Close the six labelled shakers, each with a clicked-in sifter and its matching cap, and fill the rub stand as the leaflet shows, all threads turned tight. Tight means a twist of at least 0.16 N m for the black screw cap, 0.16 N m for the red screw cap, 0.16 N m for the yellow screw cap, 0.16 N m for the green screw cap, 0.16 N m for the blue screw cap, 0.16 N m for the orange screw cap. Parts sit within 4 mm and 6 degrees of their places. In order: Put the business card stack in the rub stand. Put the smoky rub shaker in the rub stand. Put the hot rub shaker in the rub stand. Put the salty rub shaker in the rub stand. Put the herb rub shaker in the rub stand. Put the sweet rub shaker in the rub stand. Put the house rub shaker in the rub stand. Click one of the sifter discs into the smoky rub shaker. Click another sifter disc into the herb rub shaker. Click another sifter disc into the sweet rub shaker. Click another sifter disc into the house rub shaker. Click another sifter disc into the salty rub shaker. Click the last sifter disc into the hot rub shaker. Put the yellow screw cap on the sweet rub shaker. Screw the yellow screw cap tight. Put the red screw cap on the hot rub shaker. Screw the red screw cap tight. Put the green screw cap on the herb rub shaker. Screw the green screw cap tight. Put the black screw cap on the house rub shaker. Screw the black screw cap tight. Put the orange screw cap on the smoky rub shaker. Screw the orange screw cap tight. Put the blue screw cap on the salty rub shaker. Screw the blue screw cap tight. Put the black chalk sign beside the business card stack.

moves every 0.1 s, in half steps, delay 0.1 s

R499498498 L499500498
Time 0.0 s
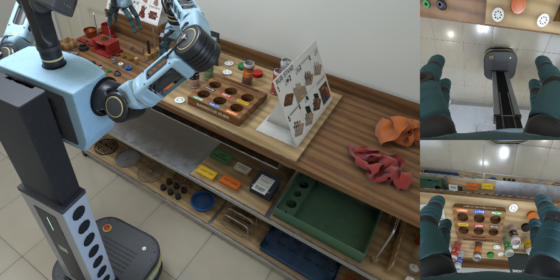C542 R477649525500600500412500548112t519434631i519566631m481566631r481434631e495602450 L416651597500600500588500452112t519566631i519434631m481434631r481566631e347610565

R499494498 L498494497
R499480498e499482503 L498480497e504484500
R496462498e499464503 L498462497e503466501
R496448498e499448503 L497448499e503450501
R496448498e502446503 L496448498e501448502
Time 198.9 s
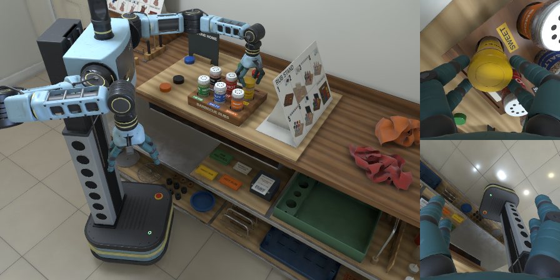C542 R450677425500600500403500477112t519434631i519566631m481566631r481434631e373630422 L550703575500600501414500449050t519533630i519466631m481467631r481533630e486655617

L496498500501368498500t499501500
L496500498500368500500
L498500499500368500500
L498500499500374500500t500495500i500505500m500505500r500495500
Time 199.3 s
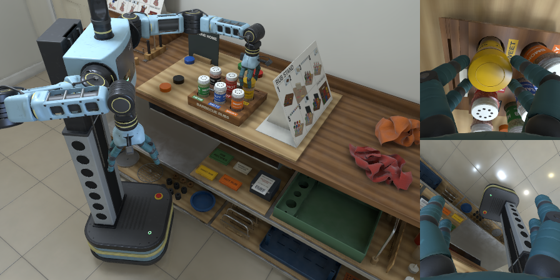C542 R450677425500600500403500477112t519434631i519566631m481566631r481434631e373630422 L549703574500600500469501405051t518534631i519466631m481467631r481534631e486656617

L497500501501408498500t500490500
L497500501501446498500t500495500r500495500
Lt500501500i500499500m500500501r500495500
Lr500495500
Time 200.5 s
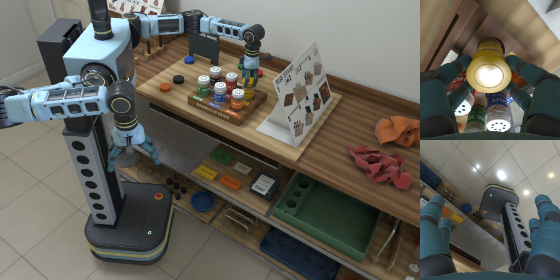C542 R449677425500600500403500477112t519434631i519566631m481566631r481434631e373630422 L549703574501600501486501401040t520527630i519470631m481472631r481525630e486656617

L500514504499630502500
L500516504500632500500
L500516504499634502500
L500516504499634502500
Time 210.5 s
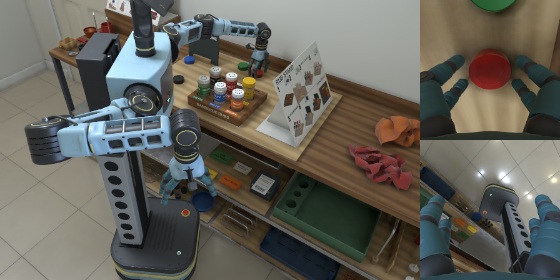C542 R490677397500600500403500477112t519434631i519566631m481566631r481434631e414630393 L570732642500600500570500571064t519540631i519460631m481460631r481540631e498663622

hold
Lt500494501i500505500m500507501r500495500
Lt500488501i500511500m500513501r500489500
Lt500488500i500511499r500489499
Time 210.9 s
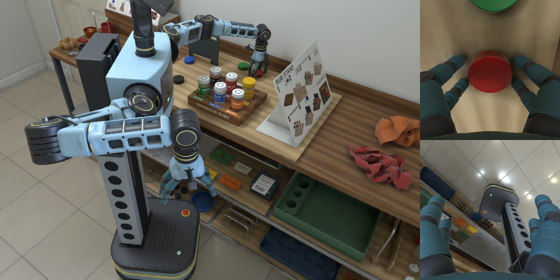C542 R490677397500600500403500477112t519434631i519566631m481566631r481434631e414630393 L570733643500600500570500571055t519535632i519463632m481465631r481537631e497663622

Lt500489500i500512500m500511500r500488500
Lt500499500i500505500m500500499r500495500
Lt499494499i500507499m500509498r500493499
Lt499482494i500525492m500528491r500475492
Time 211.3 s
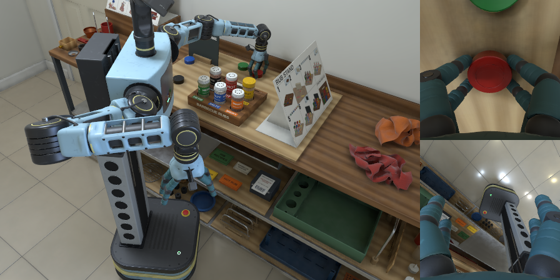C542 R490677397500600500403500477112t519434631i519566631m481566631r481434631e414630393 L570733643500600500570500571044t519529632i519470632m481469631r481530632e497663622

Lt500471488i500541481m500543480r500460481
L498494499500498500500t500468486i500545477m500546475r500456477
L498466499500490500500t500470487r500458478
L496432495500482500500i500544477m500546475
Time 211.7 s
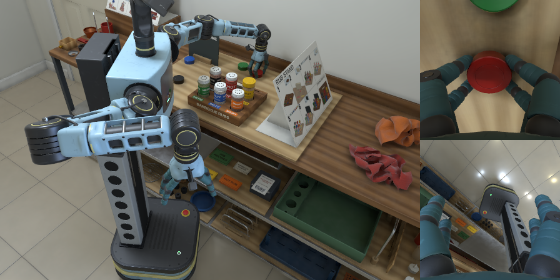C542 R490677397500600500403500477112t519434631i519566631m481566631r481434631e414630393 L570731643500600500568500573038t520526630i519471631m481472631r481527630e497663622

L490396488500472500500m500545476
L482372477500464500500t498472488
L473364461500458500500
L460366446500456500500
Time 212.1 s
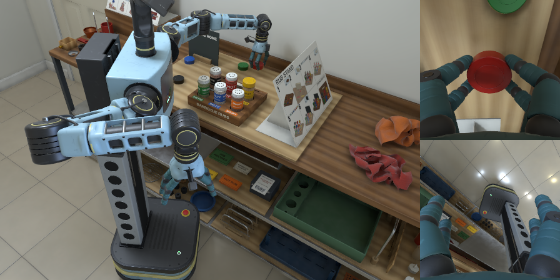C542 R490677397500600500403500477112t519434631i519566631m481566631r481434631e414630393 L568715640501600500556499583038t520526630i519471631m481472631r481527630e492658625

L448380426499454502500
L436398409499454502500
L426418395498454504500
L420436385497454501500
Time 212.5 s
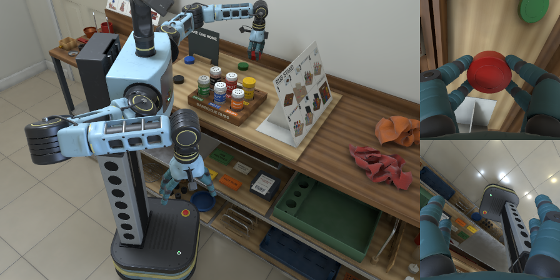C542 R490677397500600500403500477112t519434631i519566631m481566631r481434631e414630393 L560698627501600501534498594038t520526630i519472631m481472631r481527630e483653629

L413454379496454503500
L411466376496454503500
L410478373496454503500
L411486371496454503500
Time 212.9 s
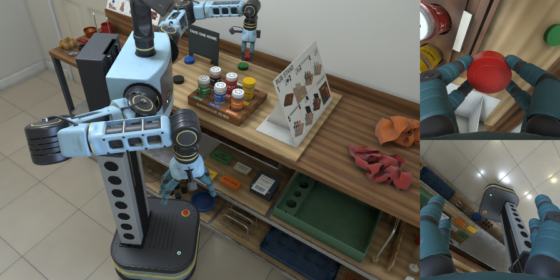C542 R490677397500600500403500477112t519434631i519566631m481566631r481434631e414630393 L547691608501600501509499600038t520526630i519472631m481472631r481527630e475650631

L413502375496454503500
L420516385496456503500
L436534414496462503500
L457544444496470503500
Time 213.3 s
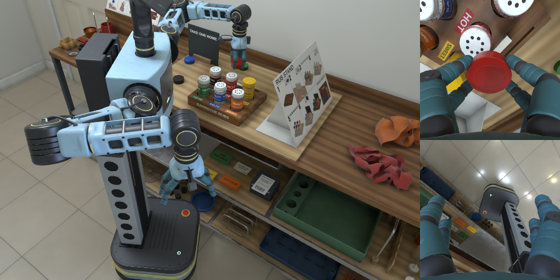C542 R490677396500600500403500477112t519434631i519566631m481566631r481434631e414630393 L535693590501600501485499599038t520526630i519472631m481472631r481527630e471650632

L476538472496480503500
hold
L496510495
hold
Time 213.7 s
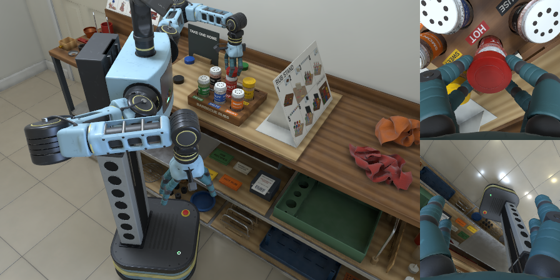C542 R490677396500600500403500477112t519434631i519566631m481566631r481434631e414630393 L532697587500600500477500597038t520526630i519472631m481472631r481527630e471650632

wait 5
L499500502
hold
hold
hold
L497502501
L496506503
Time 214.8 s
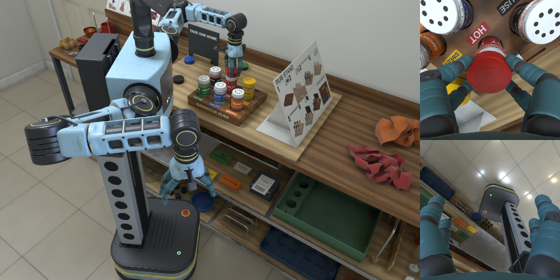C542 R490677396500600500403500477112t519434631i519566631m481566631r481434631e414630393 L532698587500600500477500597038t520526630i519472631m481472631r481527630e471650632

L496514503
L496522503
L497526501
L497526501501504498500t499472489i501544476m501545476r501459479
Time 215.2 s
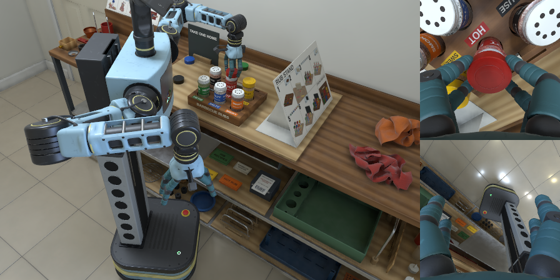C542 R490677396500600500403500477112t519434631i519566631m481566631r481434631e414630393 L531700587500600500477500597038t520526630i519472631m481472631r481527630e470649632

L499518502501522498500
L497510501500546500500
L497506501500578500500
L500506500502604501500
